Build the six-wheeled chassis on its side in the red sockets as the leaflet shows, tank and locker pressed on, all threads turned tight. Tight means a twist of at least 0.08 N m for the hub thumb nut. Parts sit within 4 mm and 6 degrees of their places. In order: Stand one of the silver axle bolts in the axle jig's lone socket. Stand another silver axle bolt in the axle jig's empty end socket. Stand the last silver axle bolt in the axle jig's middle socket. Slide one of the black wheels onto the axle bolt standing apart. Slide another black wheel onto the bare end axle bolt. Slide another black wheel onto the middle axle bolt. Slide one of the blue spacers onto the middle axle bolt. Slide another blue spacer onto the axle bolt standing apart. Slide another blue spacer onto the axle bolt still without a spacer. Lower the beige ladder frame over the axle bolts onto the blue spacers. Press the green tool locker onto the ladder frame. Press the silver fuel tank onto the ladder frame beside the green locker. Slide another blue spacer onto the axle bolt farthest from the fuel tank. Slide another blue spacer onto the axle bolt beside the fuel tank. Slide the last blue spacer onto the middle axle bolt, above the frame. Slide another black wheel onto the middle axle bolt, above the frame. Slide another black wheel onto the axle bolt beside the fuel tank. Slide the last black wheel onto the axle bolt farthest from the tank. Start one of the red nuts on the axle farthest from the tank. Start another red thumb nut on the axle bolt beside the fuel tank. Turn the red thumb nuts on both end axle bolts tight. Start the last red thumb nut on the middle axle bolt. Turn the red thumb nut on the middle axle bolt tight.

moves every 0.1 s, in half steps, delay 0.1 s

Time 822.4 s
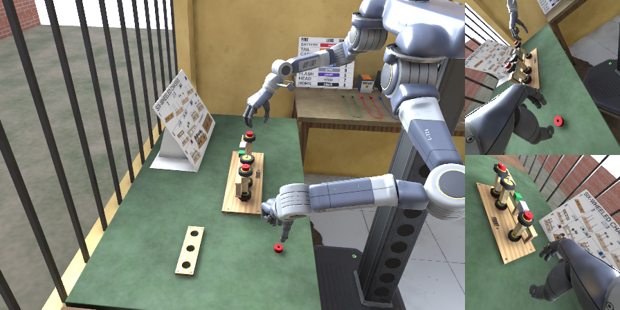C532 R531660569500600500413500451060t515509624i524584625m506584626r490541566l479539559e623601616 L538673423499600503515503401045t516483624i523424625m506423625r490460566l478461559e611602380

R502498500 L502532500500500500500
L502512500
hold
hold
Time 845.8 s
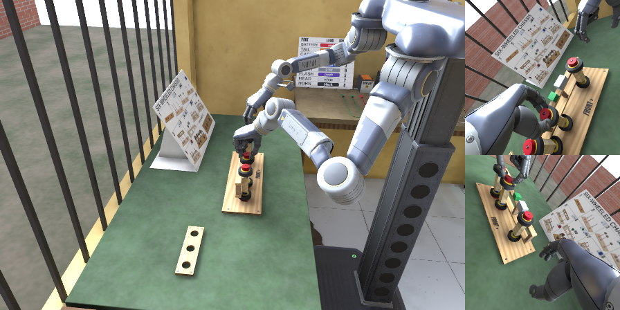C532 R531660569500600500413500451060t515509624i524584625m506584626r490541566l479539559e623601616 L518653496498600501572502431019t515470624i524435625m506436625r490460559l479461554e567614405

L500500498500582498500
L500500498502584498500r500499498l500499499
L500498498502588500500
L500498500500590500500
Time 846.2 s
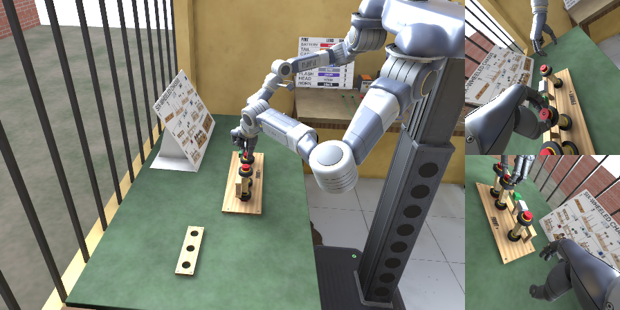C532 R531660570500600500413500451060t515509624i524584625m506584626r490541566l479539559e623601616 L518653496500600501516502401019t515470624i524435625m506436624r490459557l478459552e559602402

L502500500500598498500r499499499l500499499
L502500500500606498500e435468586
L502500502500608500500
L500500500500608500500
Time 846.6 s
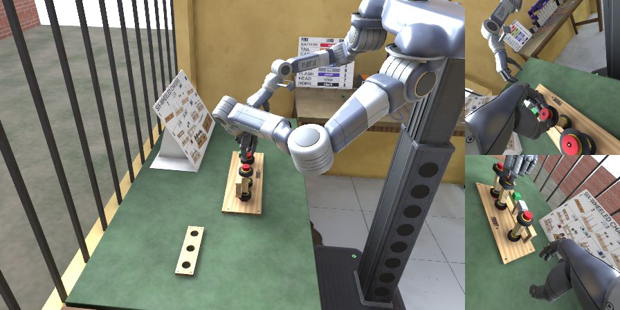C532 R531660570500600500413500451060t515509624i524584625m506584626r490541566l479539559e623601616 L517653496502600502444502417019t515470624i524435625m506436624r490458556l478458551e547597416

L502498500500592500500e460466598
L502498500500570500500
L502498498500542500500
L502498496500516500500
